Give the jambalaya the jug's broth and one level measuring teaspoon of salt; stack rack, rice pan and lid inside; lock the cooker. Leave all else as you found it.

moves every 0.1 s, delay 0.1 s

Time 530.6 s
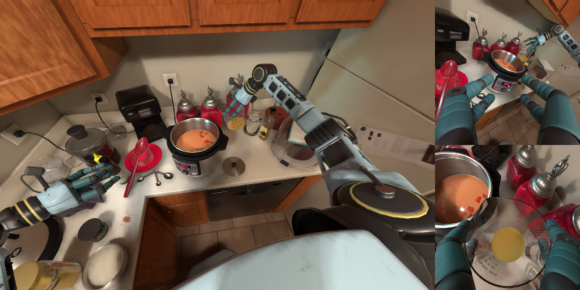C550 R521612401453582532541489591112t519435630i519567630m481563631r481439632e582580314 L418597305553530579582459460044t519530631i519470631m481470631r481530631e418617200 E475549

R530561495501514514500
R528561494501513513500
R526560494501512511500
R519557494501509508500
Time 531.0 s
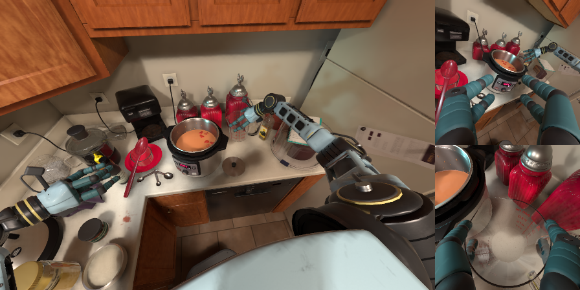C550 R532633401445573540556497582112t519435630i519567630m481563631r481439632e588588305 L418597305553530579582459460044t519530631i519470631m481470631r481530631e418617200 E475549

R513553495501506505500
R506542496
R502531497
R500519498500501500500
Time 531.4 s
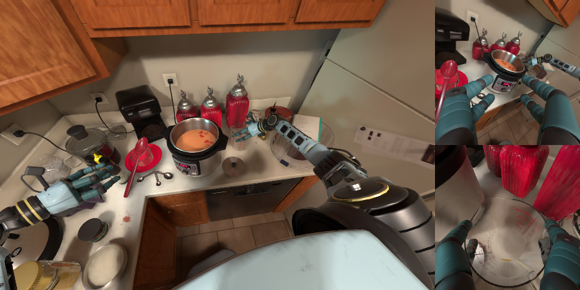C550 R536651400443569545562500578112t519435630i519567630m481563631r481439632e585595303 L418597305553530579582459460044t519530631i519470631m481470631r481530631e418617200 E475549

R500511498
hold
hold
hold
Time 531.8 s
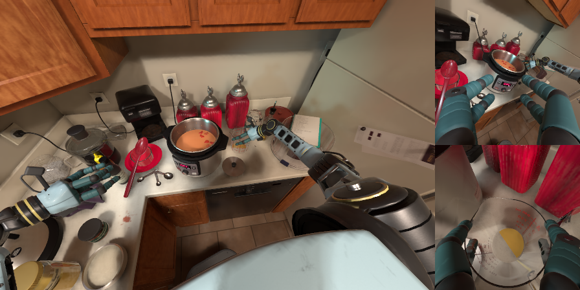C550 R536655400443569545563500578112t519435630i519567630m481563631r481439632e583596303 L418597305553530579582459460044t519530631i519470631m481470631r481530631e418617200 E475549

R499500499
hold
hold
Rt499515504i501477506m501474505r501526504
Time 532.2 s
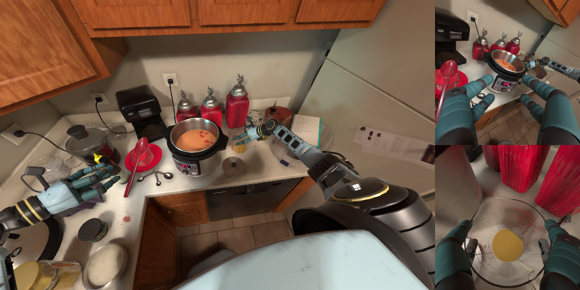C550 R536655400444569545563500578112t519435630i519567630m481563631r481439632e583596303 L418597305553530579582459460044t519530631i519470631m481470631r481530631e418617200 E475549

Rt500505502i500492503m500491503r500509503
Rt500499500i500501500m500501500r500499500
Rt500497499i500503499m500503499r500497500
Rt500495498i500504498m500504498r500495499
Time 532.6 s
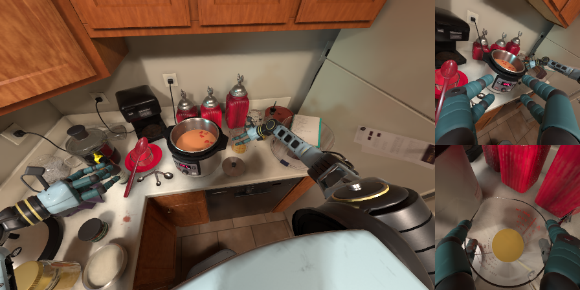C550 R536655400444569545563500578112t519433630i519570629m481566631r481437631e583596303 L418597305553530579582459460044t519530631i519470631m481470631r481530631e418617201 E475549

Rt499484490i500514490m500516490r500482490
Rt499483489i500515489m500518488r500481488
Rt500490493i500510493m500512492r500487491
Rt500498498i500502498r500495496
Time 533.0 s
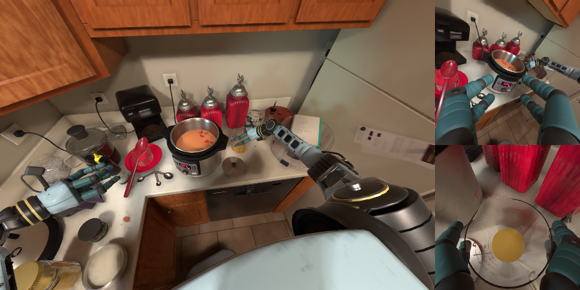C550 R536655400444569545563500578112t518418621i519582621m481580622r481421623e583596303 L418597305553530579582459460044t519530631i519470631m481470631r481530631e418617200 E475549

Rt500502501
Ri500499500m500500501
hold
Ri500501500
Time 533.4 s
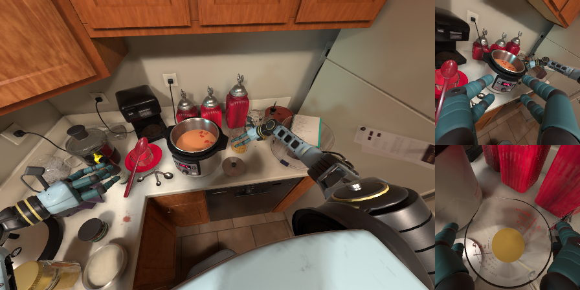C550 R536655400444569545563500578112t518419621i519580621m481581621r481419621e583596303 L418597305553530579582459460044t519530631i519470631m481470631r481530631e418617200 E475549

Ri500501500
hold
hold
hold
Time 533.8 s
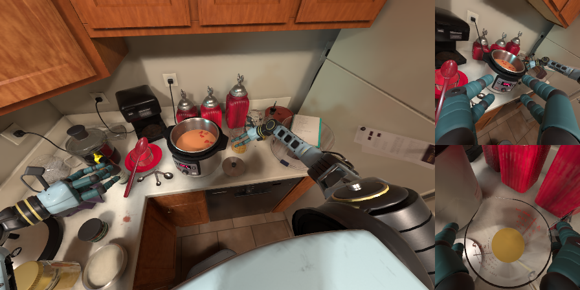C550 R536655400444569545563500578112t518419621i519581621m481581622r481419621e583596303 L418597305553530579582459460044t519530631i519470631m481470631r481530631e418617200 E475549

hold
R499499498
hold
R499499498
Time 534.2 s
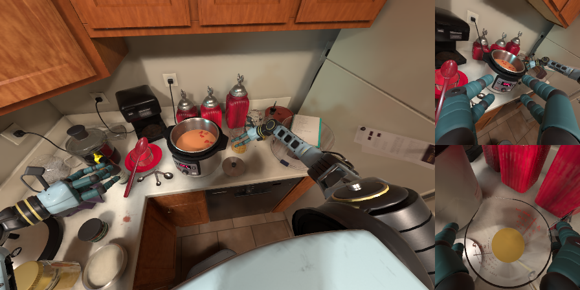C550 R536655400444569545563500578112t518419621i519581621m481581622r481419621e583596303 L418597305553530579582459460044t519530631i519470631m481470631r481530631e418617200 E475549

hold
hold
R501490498e506494501 L497499497500500501500
R503480496e514489499 L492497495499500503500
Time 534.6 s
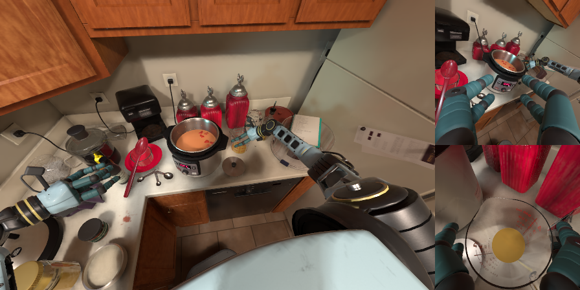C550 R536655400444569545563500578112t518419621i519581621m481581622r481419621e583596303 L418597305553530579582459460044t519530631i519470631m481470631r481530631e418617200 E475549

R506462493500501500500 L485495491497499506500
R505447489500502501500 L478493489496498508500
R499435485500505500500 L474491486495498510500
R492430481500508500500 L471491486495498510500
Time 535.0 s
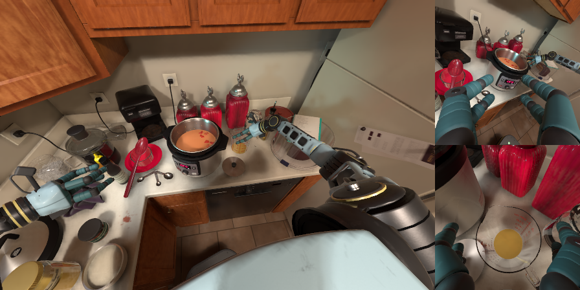C550 R537641397445569547564500577112t518419621i519581621m481581622r481419621e594587300 L412595302550536579586464463044t519530631i519470631m481470631r481530631e412614199 E475549

R486430479500510500500 L470491485494497511500
R483431479500511501500 L470492486494497511500
R481431479499512501500 L470492486494497511500e480487499
R481431478499512501500m500500499 L470492486493497511500e481487499
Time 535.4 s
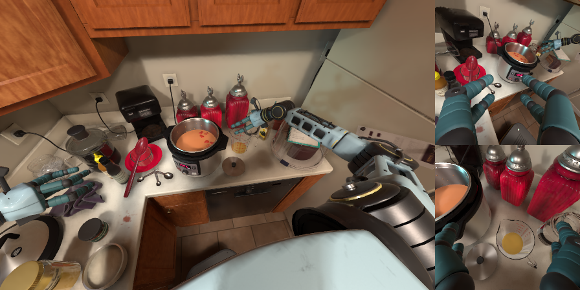C550 R533617391451569553574500568112t518419621i519581622m481581622r481419621e603575298 L402593298542548577591473467044t519530631i519470631m481470631r481530631e404609198 E475549

R481430478500513500500 L471492486493496510500
R482431479500513500500 L471493486493496510500
R482431479500513500500 L471494486493496510500
R482431479500513500500 L470494485492495511500
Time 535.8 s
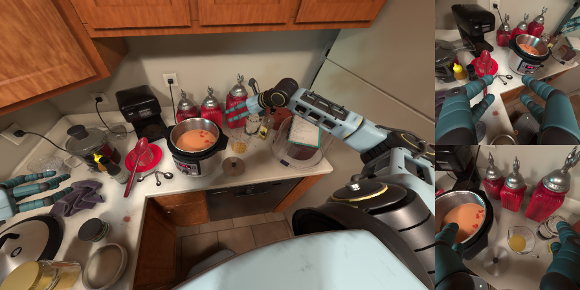C550 R527593384460570560583500555112t518419621i519581622m481581621r481419621e603570301 L391590293532559574595483473044t519530631i519470631m481470631r481530631e398604197 E475549

R481431479500513500500 L471494486492495511500
R481431479500513500500 L471495486492495510500
R481432479500513500500 L472495487492495509500
R483436480500512500500e457485535 L474496487492495509500
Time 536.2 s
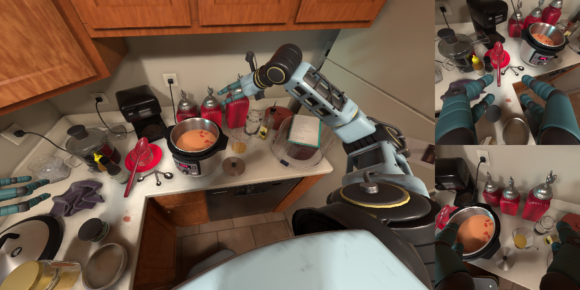C550 R520570377470570565591500542112t518419621i519581622m481581621r481419621e592571312 L380589289519569570598493480044t519530631i519470631m481470631r481530631e393598195 E475549

R486449484500510500500 L479496489494496507500
R491463488500507500500 L486497492496497505500
R496479493 L493498495
L498499498499499502500
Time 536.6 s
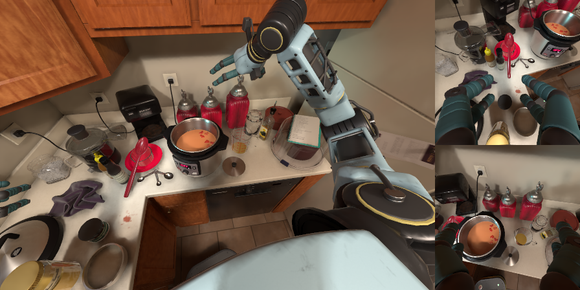C550 R516553372478570568595500531112t518419621i519581622m481581621r481419621e582566319 L373588286511575565599499485044t519530631i519470631m481470631r481530631e391594194 E475549

L501499499
hold
R501500499
hold
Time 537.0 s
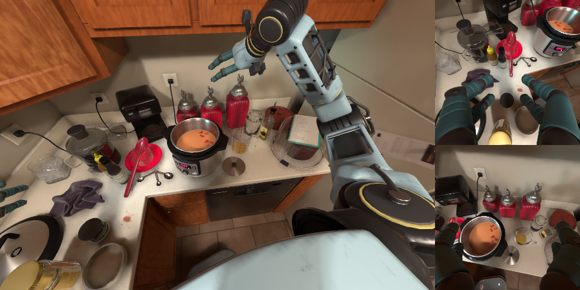C550 R516552372478570568595500531112t518419621i519581622m481581621r481419621e581566320 L372588285509576565599500485044t519530631i519470631m481470631r481530631e390594194 E475549

hold
hold
R501500499 L502499499
hold
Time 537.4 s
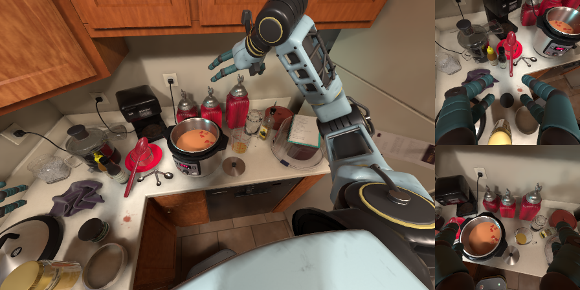C550 R515552372478570568595500531112t518419621i519581622m481581621r481419621e581566320 L372588285510575565599500485044t519530631i519470631m481470631r481530631e390594194 E475549

hold
hold
hold
B500500503
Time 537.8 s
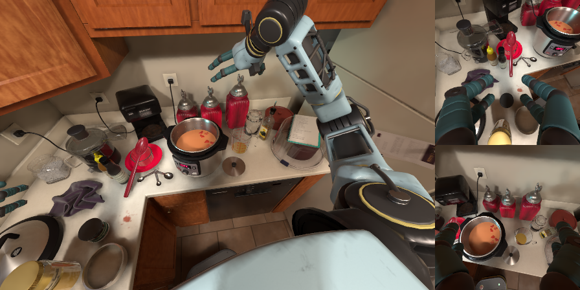C550 R515552372478570568595500531112t518419621i519581622m481581621r481419621e581566320 L373588285510575565599500485044t519530631i519470631m481470631r481530631e390594194 E475549

B501498513
B502496527
B502495540
B503494552
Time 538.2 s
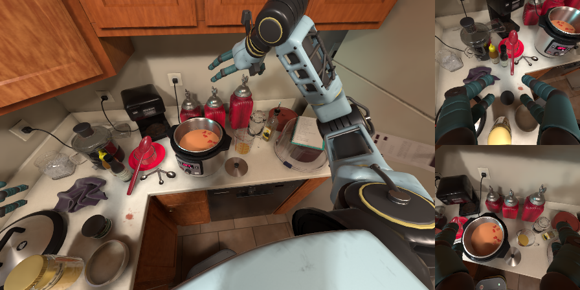C550 R515552372478570568595500531112t518419621i519581622m481581621r481419621e580566321 L373588286509575565599500485044t519530631i519470631m481470631r481530631e391594192 E475549

B504493561
B505492568
B505491572
B504491572
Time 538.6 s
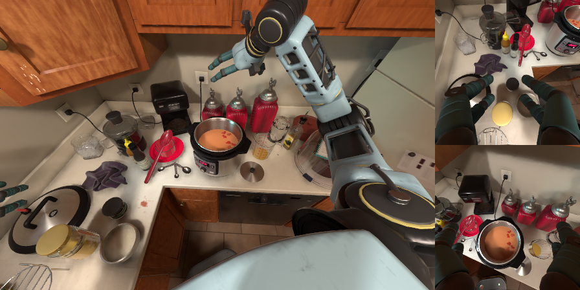C550 R515552372478570568595500531112t518419621i519581622m481581621r481419621e579566322 L373588286510575565599500485044t519530631i519470631m481470631r481530631e391594191 E475549

R502500499 B504491570
B504492565
B504493558
B503494548
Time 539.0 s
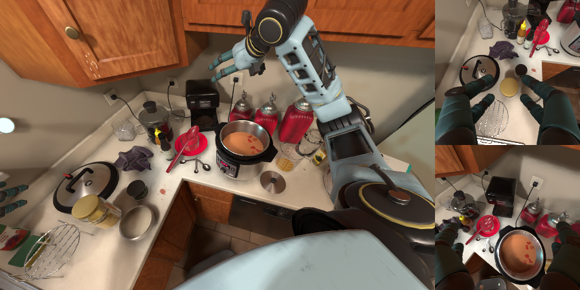C550 R515552372478570568595500531112t518419621i519581622m481581621r481419621e579566322 L373588285510575565599500485044t519530631i519470631m481470631r481530631e391594192 E475549

B502496536
B502498522
B501499509
B501499509
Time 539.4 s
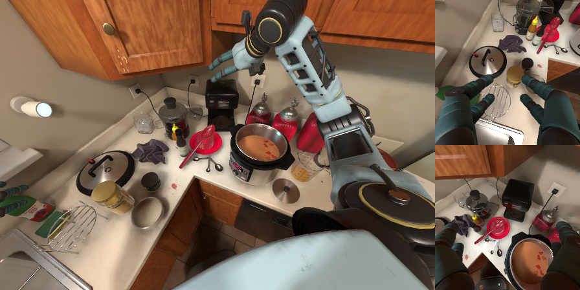C550 R516552372478570568595500531112t518419621i519581622m481581621r481419621e581566320 L373588285510575565599500485044t519530631i519470631m481470631r481530631e390594194 E475549

B502498520
B504497534
B505497546
B506497557
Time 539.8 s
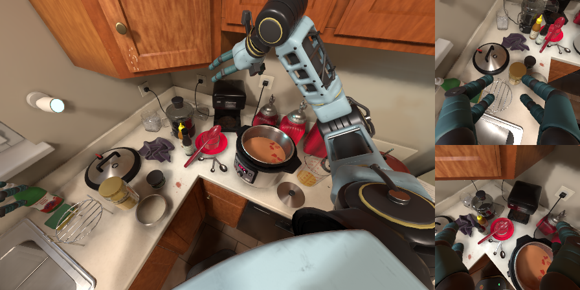C550 R515552372478570568595500531112t518419621i519581622m481581621r481419621e579566322 L373588286509575565599500485044t519530631i519470631m481470631r481530631e390594192 E475549

B507496565
B508495570
B509495573
B509495572
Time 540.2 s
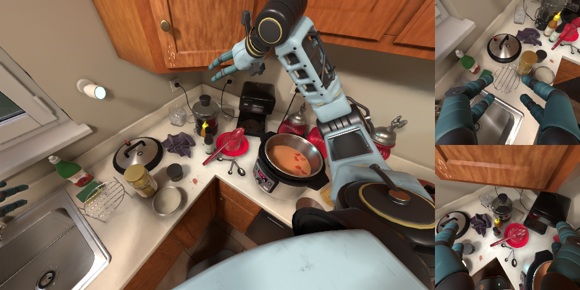C550 R516552372478570568595500531112t518419621i519581622m481581621r481419621e579566322 L373588285510575565599500485044t519530631i519470631m481470631r481530631e391594191 E475549

B508495568
B507496562
B506497553
B504497542
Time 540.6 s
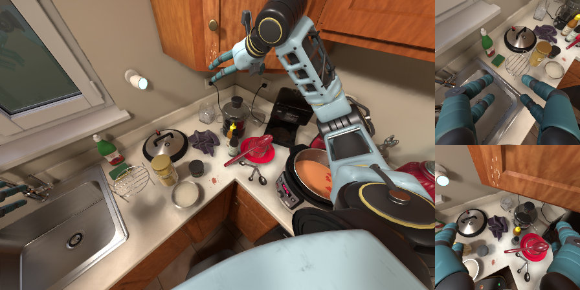C550 R515552372478570568595500531112t518419621i519581622m481581621r481419621e580566321 L373588285510575565599500485044t519530631i519470631m481470631r481530631e391594192 E475549

B503498530
B502499516
B501499508
B500498513
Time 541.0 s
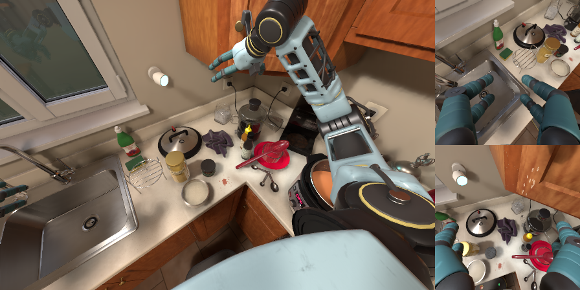C550 R516552372478570568595500531112t518419621i519581622m481581621r481419621e582566320 L373588285510575565599500485044t519530631i519470631m481470631r481530631e391594194 E475549

B499497526
B499496539
B499494550
L500500498 B500493560
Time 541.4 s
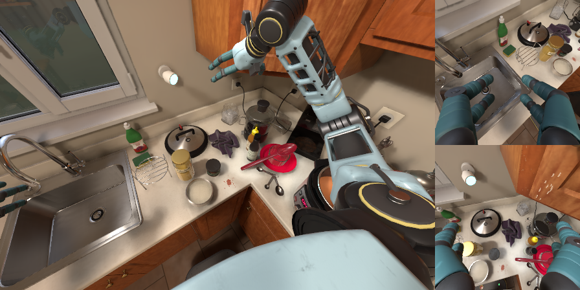C550 R515552372478570568595500531112t518419621i519581622m481581621r481419621e579566321 L373588285509576565599500485044t519530631i519470631m481470631r481530631e391594191 E475549

B500492567
B499492571
B499492573
B499492571
